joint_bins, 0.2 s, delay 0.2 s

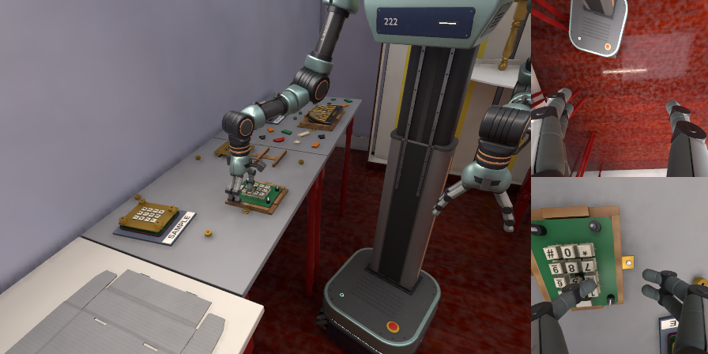R joints 10 12 78 12 -86 -20, 483 -318 49, 5 1 -100, 95 31 5, 61, tips 0 -40 137, 12 38 138, -12 37 138. L joints -28 5 128 4 -99 -75, 263 251 115, 0 0 -100, -21 98 0, 126, tips 0 75 145, 12 -74 147, -12 -74 147. Torso joints 924. Base. Camera 1011 319 621, -60 -60 -53, -68 73 -6

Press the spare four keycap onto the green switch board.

127 128 131 128 126 129 124 128 128 128 128 128 128 128 128 128 127 129 128 129 128 129 255 128 128 128 128 128 128 128 128 128 128 128 128 128
